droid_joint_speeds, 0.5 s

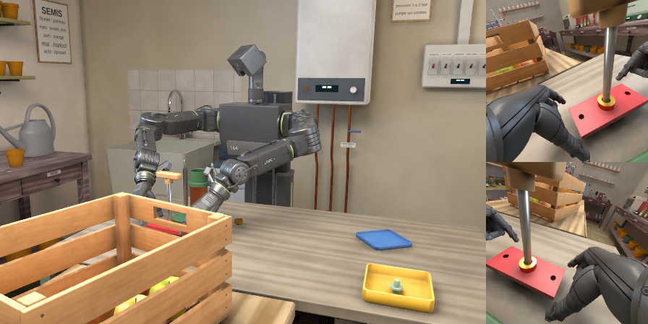R joints 91 22 -109 64 82 -31 63, 702 -54 881, 2 44 -90, 100 -4 0, 54, tips 13 -7 104, 13 83 106, 5 37 62, -8 34 56, -18 33 50. L joints 89 25 -106 59 98 -31 39, 709 95 880, -2 -44 -90, -100 5 0, 59, tips 13 10 103, 13 -86 105, 5 -37 62, -8 -34 55, -18 -33 50. Torso joints 659. Base. Camera 1689 730 1302, -88 -43 -20, -43 90 1

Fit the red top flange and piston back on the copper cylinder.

[-0.05, -0.09, 0.02, -0.11, 0.02, 0.02, -0.05, 0.53, 0.000, 0.018, 0.000, 0.001, 0.002, 0.000, 0.000, 0.000, 0.000, 0.000, 0.000, 0.000, 0.000, 0.000, 0.000, 0.01, -0.08, -0.11, -0.01, -0.04, 0.07, 0.15, 0.45, 0.000, -0.013, 0.000, 0.000, 0.012, 0.000, 0.000, 0.000, 0.000, 0.000, 0.000, 0.000, 0.000, 0.000, 0.000, 0.002, 0.000, 0.000, 0.000]
